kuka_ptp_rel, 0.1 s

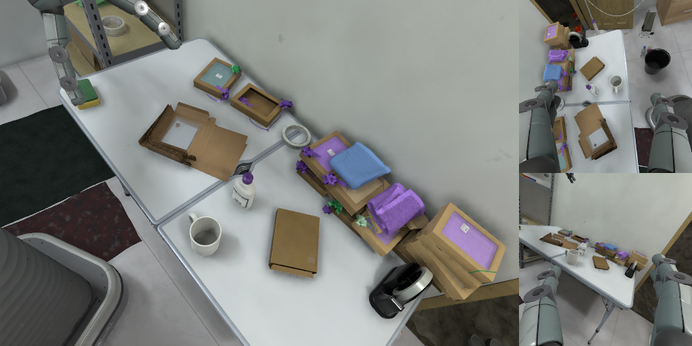R joints 35 10 6 98 94 -93 10, 619 -126 1009, 8 99 -7, 91 -5 41, 126, tips 0 -75 146, 12 74 147, -12 74 147. L joints 97 130 -56 141 -67 67 -110, 346 373 1154, 65 -12 -75, -49 -83 -28, 126, tips 0 75 145, 12 -74 147, -12 -74 147. Torso joints 219. Camera 596 116 1437, -5 54 -84, 92 36 17

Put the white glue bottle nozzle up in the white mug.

R: PTP_REL {A1 0.05, A2 0.01, A3 -0.05, A4 -0.08, A5 -0.07, A6 0.00, A7 0.02}
L: PTP_REL {A1 0.00, A2 0.03, A3 -0.06, A4 0.07, A5 0.02, A6 -0.04, A7 0.03}
L: SET_thumb({thumb_x 0.0, thumb_y -1.0, thumb_z 0.0})
L: SET_index({index_x 0.0, index_y 1.0, index_z 0.0})
L: SET_middle({middle_x 0.0, middle_y 1.0, middle_z 0.0})
